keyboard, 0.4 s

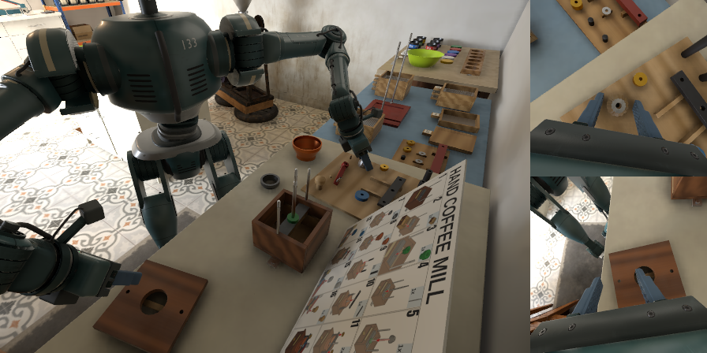R -266 420 265, 16 87 48, 95 0 -32, 59. L 309 487 694, 49 87 4, 7 1 -100, 52. Base. Camera 512, -1 62 79, 100 2 0

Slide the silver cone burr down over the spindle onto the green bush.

L> x39
